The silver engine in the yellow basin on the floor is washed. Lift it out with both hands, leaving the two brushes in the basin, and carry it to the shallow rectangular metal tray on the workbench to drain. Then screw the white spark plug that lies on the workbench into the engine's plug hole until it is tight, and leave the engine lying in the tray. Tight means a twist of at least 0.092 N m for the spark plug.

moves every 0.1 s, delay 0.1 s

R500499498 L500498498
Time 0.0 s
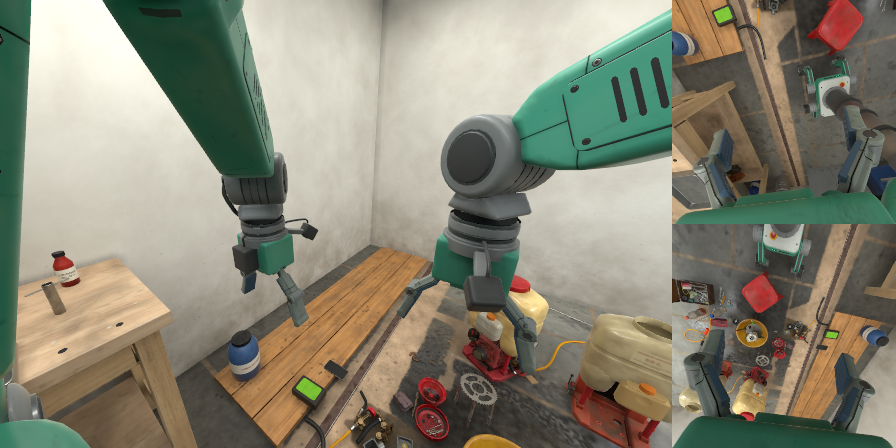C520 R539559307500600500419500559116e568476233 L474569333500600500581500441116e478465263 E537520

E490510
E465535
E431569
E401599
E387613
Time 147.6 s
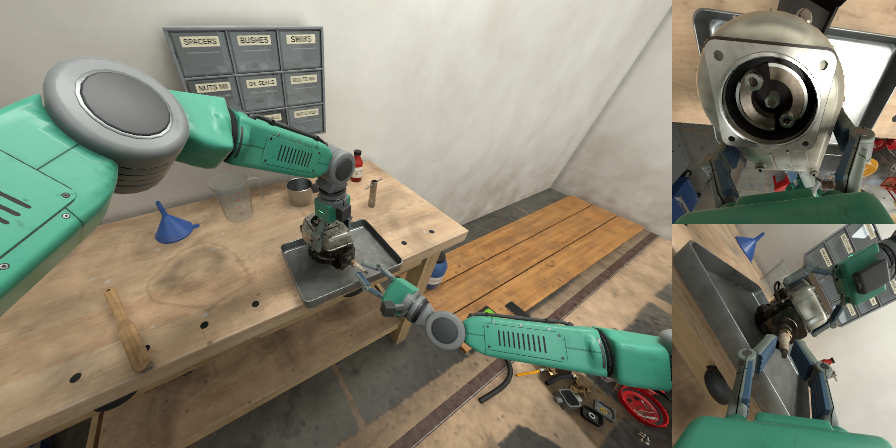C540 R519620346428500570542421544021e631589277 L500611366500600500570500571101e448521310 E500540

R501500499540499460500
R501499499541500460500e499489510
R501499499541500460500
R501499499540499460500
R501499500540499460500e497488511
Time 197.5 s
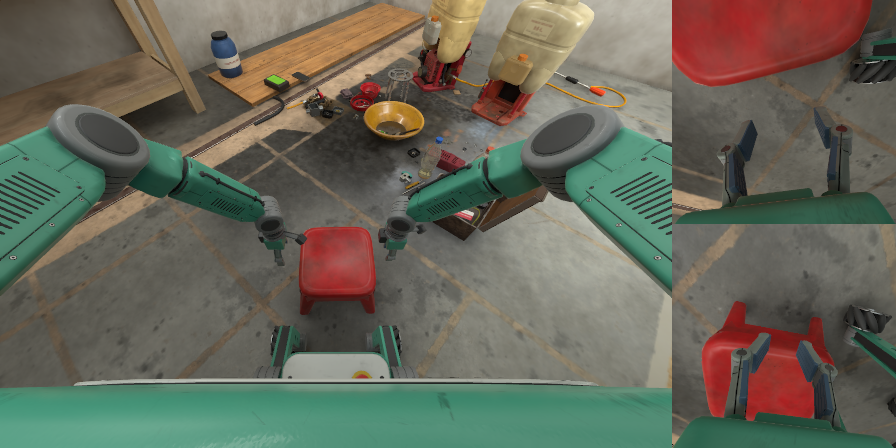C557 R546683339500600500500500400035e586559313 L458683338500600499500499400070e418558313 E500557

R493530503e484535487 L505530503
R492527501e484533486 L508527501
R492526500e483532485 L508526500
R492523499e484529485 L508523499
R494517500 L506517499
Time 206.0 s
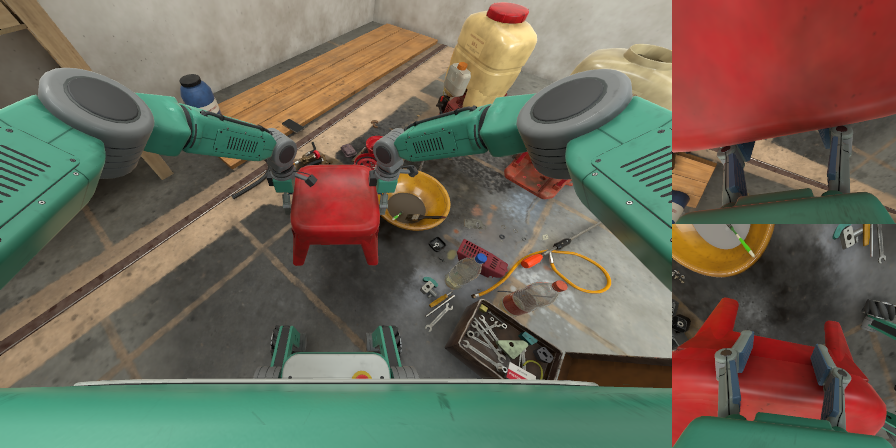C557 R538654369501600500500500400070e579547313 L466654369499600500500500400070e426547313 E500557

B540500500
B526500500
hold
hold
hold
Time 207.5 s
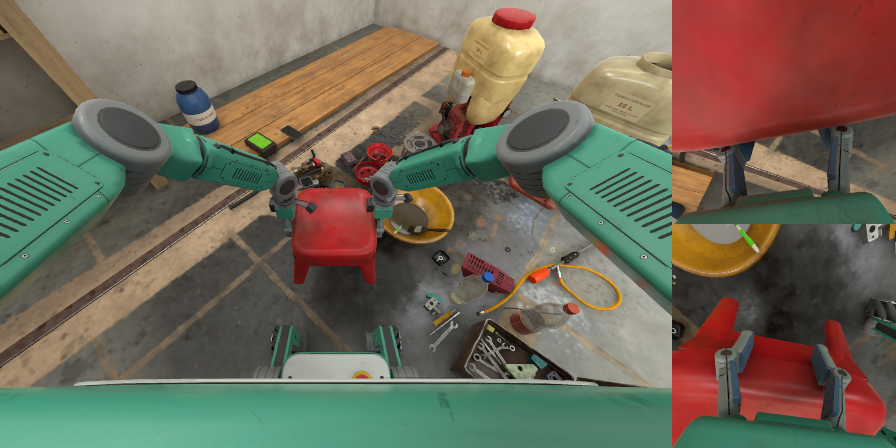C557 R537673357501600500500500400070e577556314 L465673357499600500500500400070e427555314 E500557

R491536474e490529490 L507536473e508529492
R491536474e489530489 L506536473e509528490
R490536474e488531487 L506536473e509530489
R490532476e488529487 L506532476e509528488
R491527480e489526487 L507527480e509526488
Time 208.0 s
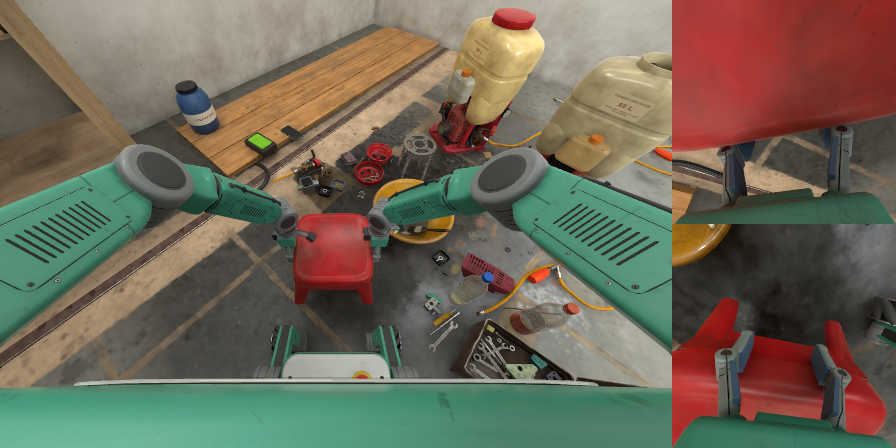C557 R536694345501600500500500400070e573570309 L464694345499600499500499400070e429569309 E500557

R492520487e491522488 L508520487e508522489
R492515492e492519489 L508514492
R492511497e491518489 L508511497
R492508498e491516489 L508509498
R492504499e494511492 L508504498
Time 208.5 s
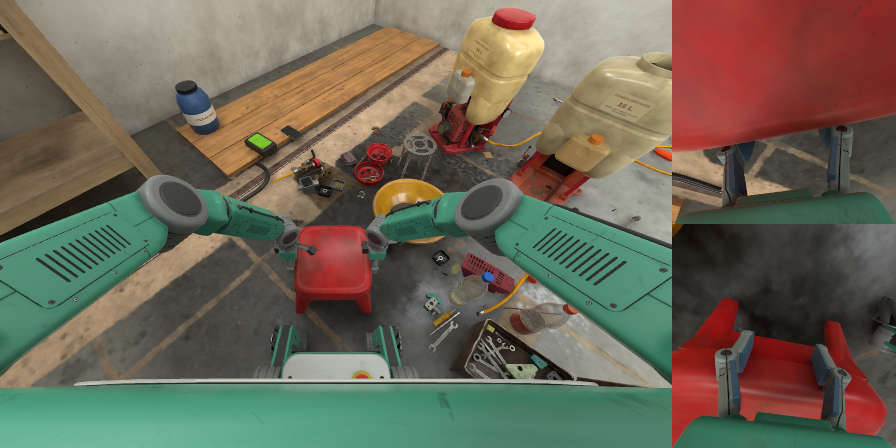C557 R536705340501600500500500400070e569581303 L463705340499600499500499400070e432580304 E500557

hold
hold
hold
R501497499 L499497499
R509495499 L492495499
R513485500 L488485499
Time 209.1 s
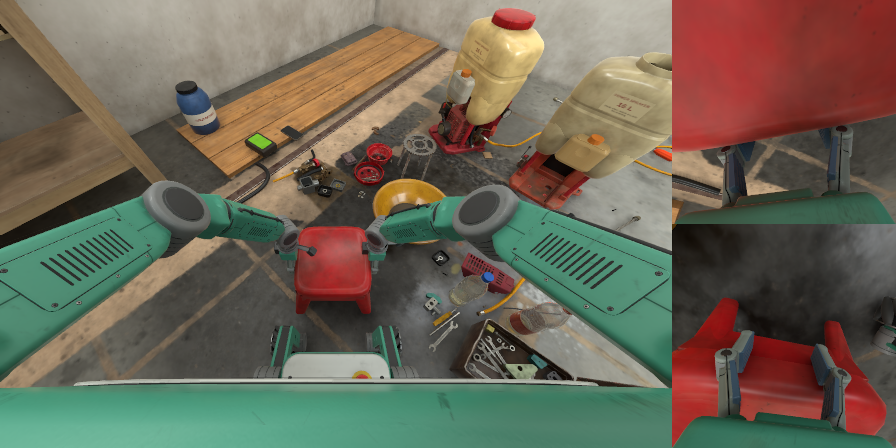C557 R536706340500600500500500400070e571582303 L463706340500600499500499400070e431581304 E500557

R511474499 L490474500
R507464500 L493464500
R505459499e514461517 L495459499e486461516
R504456499e514460515 L496457499e486460514
R504458499e512463512 L496458499e488463511
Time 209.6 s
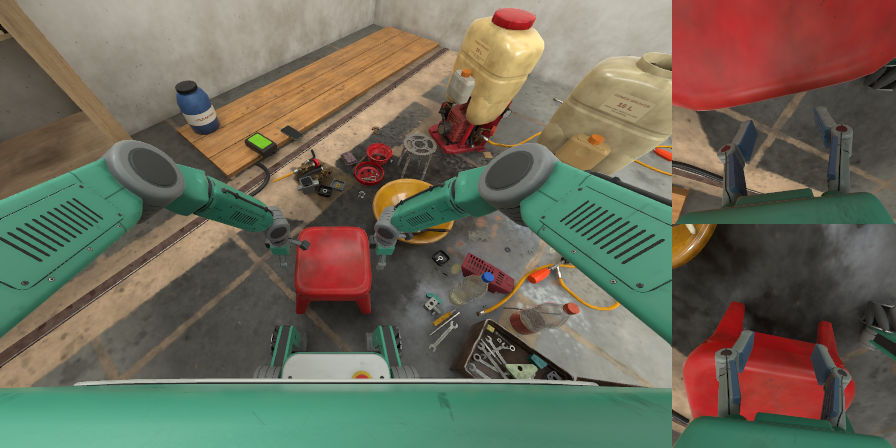C557 R541692340500600501500501400070e577566311 L459692340500600500500500400070e425565311 E500557

R503465499e510470508 L497465499e490470507
R502474499e507480504 L498474499e493480504
R501486499e504491502 L499486499e496491501
R501494500e502499500 Le498499500
Re502502499 L500498499
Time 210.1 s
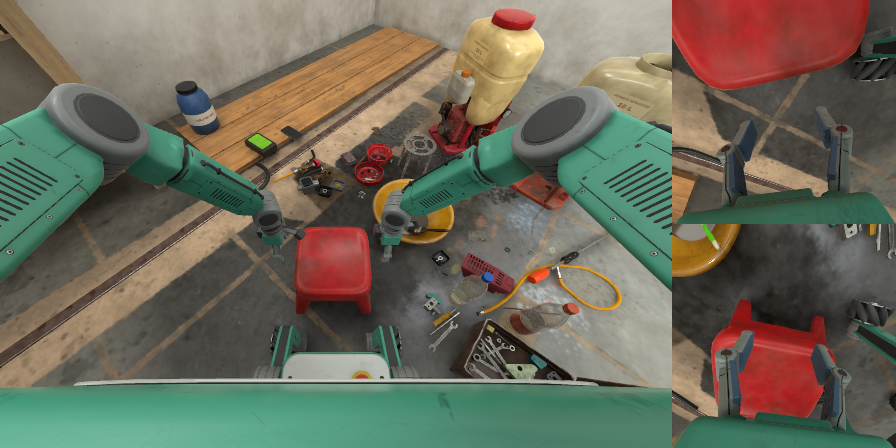C557 R542677340500600501500501400070e581551315 L457677340500600500500500400070e421550315 E500557

hold
hold
hold
R500499500 L500499500
R501499501 L499499501
hold
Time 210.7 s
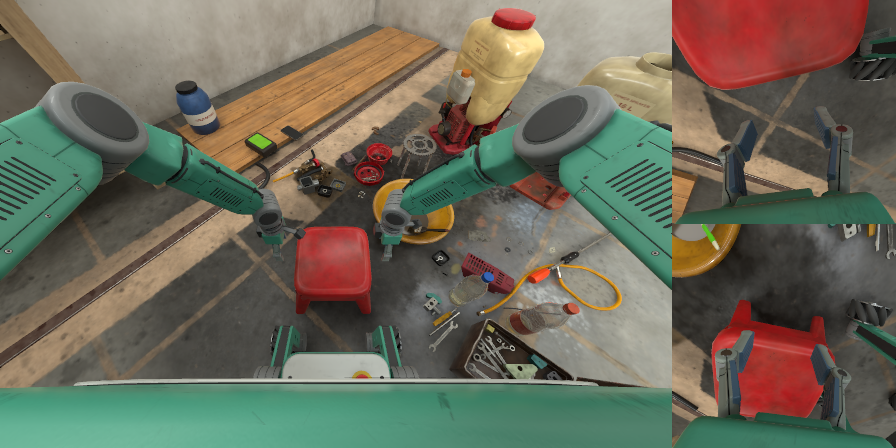C557 R542677340500600500500500400070e581551315 L457677340500600500500500400070e420550315 E500557

hold
L501498499
hold
hold
hold
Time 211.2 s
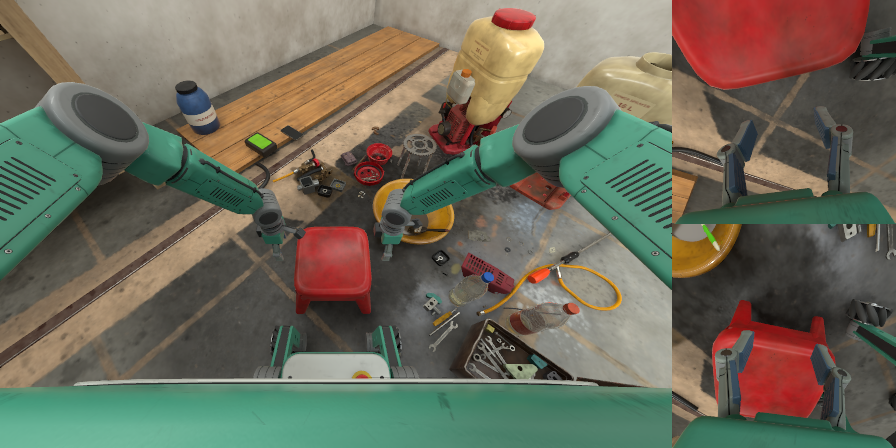C557 R542677340500600500500500400070e581551315 L457677340500600500500500400070e420550315 E500557

hold
hold
hold
hold
hold
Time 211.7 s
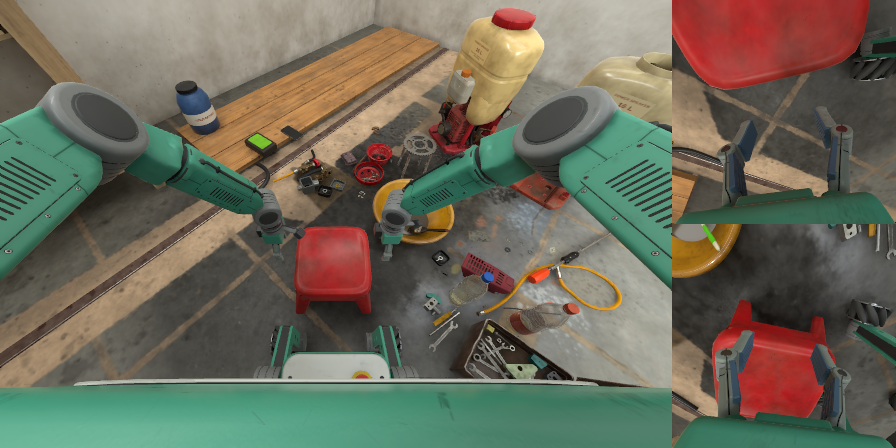C557 R542677340500600500500500400070e581551315 L457677340500600500500500400070e420550315 E500557

done
